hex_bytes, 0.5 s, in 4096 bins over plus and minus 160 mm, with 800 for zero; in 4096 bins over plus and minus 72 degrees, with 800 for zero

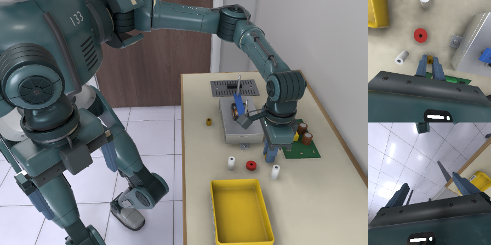R -178 378 279, 0 100 0, 67 0 74, 110. L 201 550 492, 0 100 0, -2 0 100, 15. Base. Camera 1325, -2 66 75, 100 3 0

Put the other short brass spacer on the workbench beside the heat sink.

800800800800800800000807807809800800800B37800800800
